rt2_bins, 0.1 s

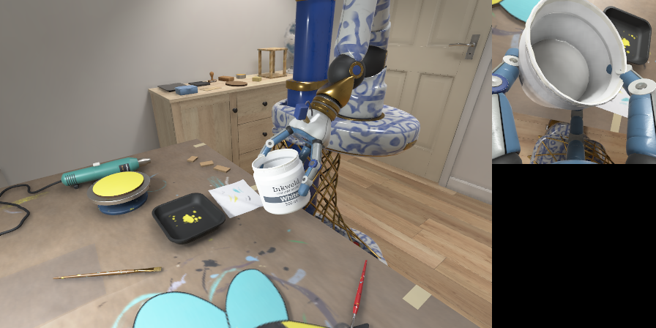R 204 -453 120, 0 -66 -76, -98 15 -13, 92, tips 0 -74 149, 40 33 152, -29 23 154. Camera 572 -790 400, -74 49 -45, 57 82 -3

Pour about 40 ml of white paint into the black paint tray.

0 119 118 129 136 119 130 117 128 128 128 128 128 128 128 128 128
